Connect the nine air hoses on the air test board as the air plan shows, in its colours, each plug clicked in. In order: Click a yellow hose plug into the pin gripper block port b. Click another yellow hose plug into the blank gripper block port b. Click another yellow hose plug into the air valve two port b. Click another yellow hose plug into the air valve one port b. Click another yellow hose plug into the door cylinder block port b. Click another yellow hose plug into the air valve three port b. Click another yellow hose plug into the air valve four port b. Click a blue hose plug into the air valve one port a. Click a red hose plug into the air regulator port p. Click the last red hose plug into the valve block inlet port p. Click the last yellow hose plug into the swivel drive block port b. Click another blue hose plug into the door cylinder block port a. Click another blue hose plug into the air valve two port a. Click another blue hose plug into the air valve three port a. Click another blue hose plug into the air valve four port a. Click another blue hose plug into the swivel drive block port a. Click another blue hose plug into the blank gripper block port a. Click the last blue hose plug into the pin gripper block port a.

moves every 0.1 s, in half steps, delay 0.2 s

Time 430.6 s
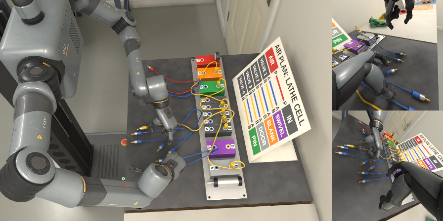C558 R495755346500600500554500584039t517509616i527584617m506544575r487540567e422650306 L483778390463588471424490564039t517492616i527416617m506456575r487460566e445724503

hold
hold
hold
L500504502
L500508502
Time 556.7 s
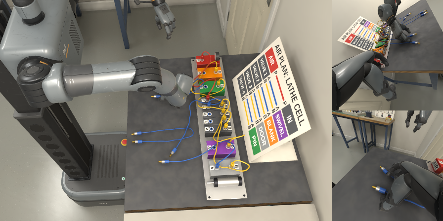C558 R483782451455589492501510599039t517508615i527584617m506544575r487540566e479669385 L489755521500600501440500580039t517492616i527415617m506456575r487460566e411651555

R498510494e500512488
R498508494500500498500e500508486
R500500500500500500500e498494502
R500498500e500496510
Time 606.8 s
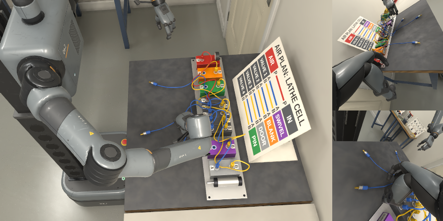C558 R509764387507600494453509588012t517526607i526566609m506544575r487540567e458677324 L489755521500600501440500580039t517492616i527415617m506456575r487460566e411651555

R494524490481476521500
R494524492479476521500
R494524492479476521500
R494526490479476521500
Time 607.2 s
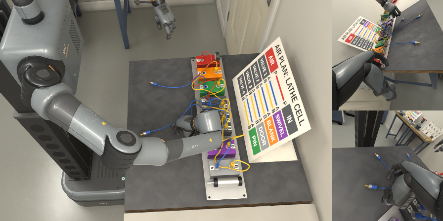C558 R507769384494598479436512576013t517526607i526567609m506544575r487540567e466680335 L489755521500600501440500580039t517492616i527415617m506456575r487460566e411651555

R494526490481476519500
R494524492481476519500
R494524492483480517500
R494522492486484512500
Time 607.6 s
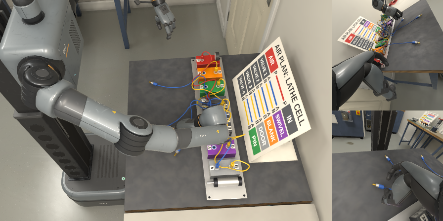C558 R505775382484592463422511561013t517526607i526567609m506544575r487540567e472686349 L489755521500600501440500580039t517492616i527415617m506456575r487460566e411651555

R494526490492490506500
R494528490
R496518494
hold
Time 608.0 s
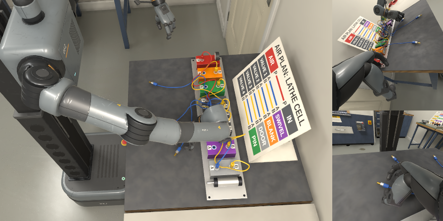C558 R504780380482588456417510554013t517526607i526567609m506544575r487540567e473691356 L489755521500600501440500580039t517492616i527415617m506456575r487460566e411651555

R500500500
hold
hold
R498502502
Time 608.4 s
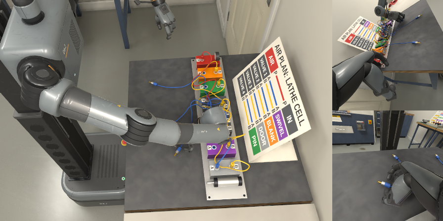C558 R504781379482588456417510554013t517526607i526567609m506544575r487540567e473691356 L489755521500600501440500580039t517492616i527415617m506456575r487460566e411651555

R496504504
R494506506
R494508504
R496508502500498500500
R498508502
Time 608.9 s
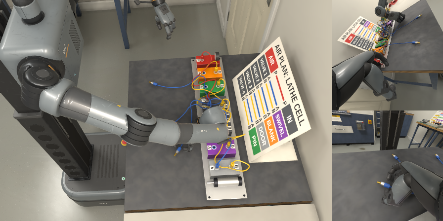C558 R503782380482588456417510554013t517526607i526567609m506544575r487540567e473692356 L489755521500600501440500580039t517492616i527415617m506456575r487460566e411651555

R498510502
R498510500
R500510500
R500510500
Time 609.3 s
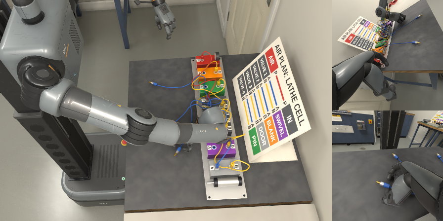C558 R502784381482588456416510554013t517526607i526567609m506544575r487540567e472693357 L489755521500600501440500580039t517492616i527415617m506456575r487460566e411651555

R500510500500498500500
R500508498
R500510500
R500500500
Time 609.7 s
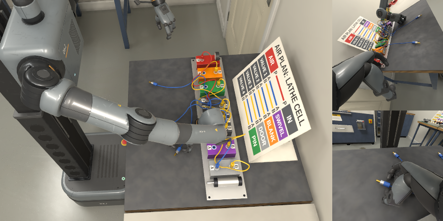C558 R502786381483588456416510553013t517526607i526567609m506544575r487540567e472694359 L489755521500600501440500580039t517492616i527415617m506456575r487460566e411651555

hold
hold
hold
hold
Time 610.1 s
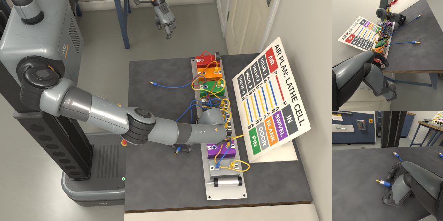C558 R502786381483588456416510553013t517525607i526567609m506544575r487540567e472694359 L489755521500600501440500580039t517492616i527415617m506456575r487460566e411651555

hold
R500498500t500501500i500499500
R500496498t500505500i500495500
R500496498
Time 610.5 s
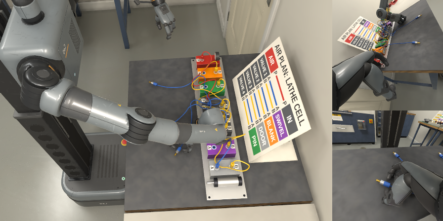C558 R502786381483588456416510553013t517525607i526567609m506544575r487540567e472694358 L489755521500600501440500580039t517492616i527415617m506456575r487460566e411651555

Ri500495500
Rt500502500i500495500
Ri500495500
Rt500502500i500495500
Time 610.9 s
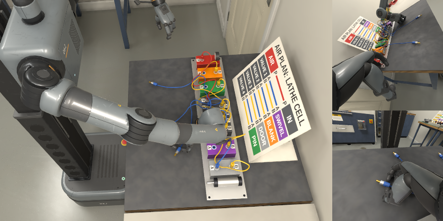C558 R502785381483588456416510553006t518530608i525561609m506544575r487540567e472694358 L489755521500600501440500580039t517492616i527415617m506456575r487460566e411651555

Rt500502500i500495500
Rt500503499i500496498
Rt501513494i499488492m500500497r500500497
R500500500t503521489i498481486
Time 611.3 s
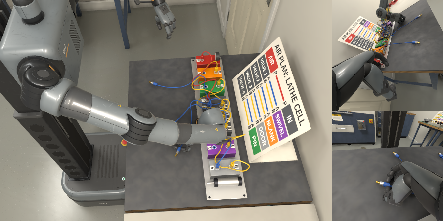C558 R502785381483588456416510553003t517531608i525557610m506544575r487540567e472694358 L489755521500600501440500580039t517492616i527415617m506456575r487460566e411651555

Rt504523488i498479485m500500497r500500497
Rm500500497r500500497
Rt505520489i498480486m500500497r500500497
Rt505517492i499483489m500500497r500500497
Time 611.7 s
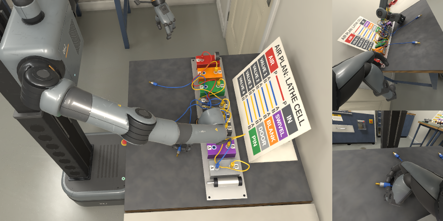C558 R502785381483588456416510553000t515533607i525555609m506544572r487540564e472694358 L489755521500600501440500580039t517492616i527415617m506456575r487460566e411651555

Rt505513495i499487492m500500497r500500497
Rt505511495i499489493
Rt504507497i499494495m500499500r500500501
Rt503499500i500503498m500500505r500500504
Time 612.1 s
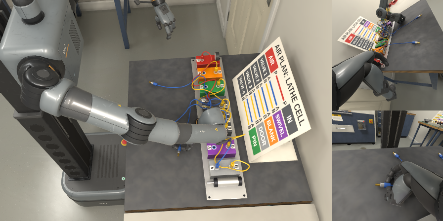C558 R502785381483588456416510553000t514534607i525555610m506544568r487540560e472694358 L489755521500600501440500580039t517492616i527415617m506456575r487460566e411651555

Rt503495500i501509499m500500506r500500506
Rt502494501i501510500m500501506r500500506
Rt501494500i501509500
Rt500497500i500503500m500500502
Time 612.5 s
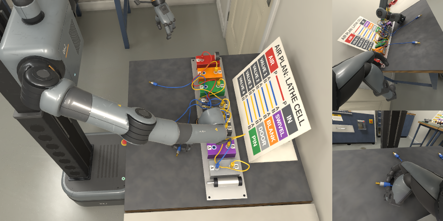C558 R502785381483588456416510553005t517531607i525561608m506544572r487540564e472694358 L489755521500600501440500580039t517492616i527415617m506456575r487460566e411651555

Rt500499500
hold
hold
R500500502
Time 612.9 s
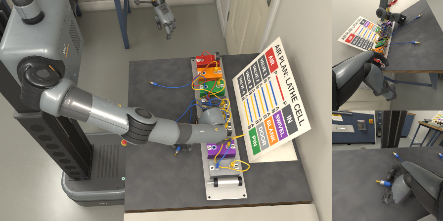C558 R502785381483588456416510553011t517527608i526566609m506544575r487540567e472694358 L489755521500600501440500580039t517492616i527415617m506456575r487460566e411651555

R500498502
R500496502
hold
hold
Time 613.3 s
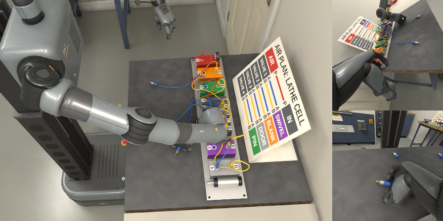C558 R502785381483588456416510553011t517527608i526566609m506544575r487540567e472693358 L489755521500600501440500580039t517492616i527415617m506456575r487460566e411651555

hold
Rt500502500i500499501
Rt500505500i500496501
Ri500495500
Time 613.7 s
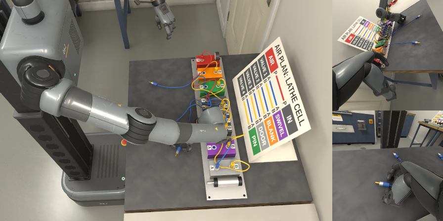C558 R503785381483588456416510553011t517527608i526566609m506544575r487540567e472693358 L489755521500600501440500580039t517492616i527415617m506456575r487460566e411651555

Ri500494500
Ri500494500
Ri500495500
Rt500501500i500494500
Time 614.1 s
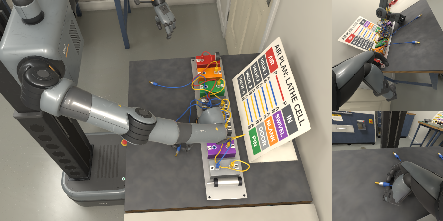C558 R503785381483588456416510553004t517532608i525560609m506544575r487540567e472693358 L489755521500600501440500580039t517492616i527415617m506456575r487460566e411651555

Ri500500499
Rt501504498i500495497m500500499r500500499
Rt501506497i500494496m500500497r500500497
Rt501506497i500493497
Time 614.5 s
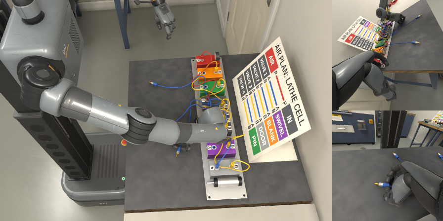C558 R502784381483588456416510553002t517532608i525557609m506544575r487540567e472693358 L489755521500600501440500580039t517492616i527415617m506456575r487460566e411651555

Rt501507497i500492496m500500497r500500497
Rm500500497r500500498
Rt501508497i499491496m500500497r500500497
Rt501509496i499491495m500500497r500500497
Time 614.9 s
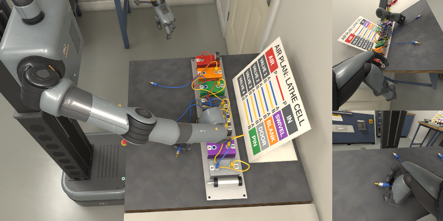C558 R503785381483588456416510553001t517532608i525556609m506544572r487540564e472693358 L489755521500600501440500580039t517492616i527415617m506456575r487460566e411651555

Rm500500497
Rt501510496i499490494m500500497r500501498
hold
Rt501511495i499489493m500500497r500501498
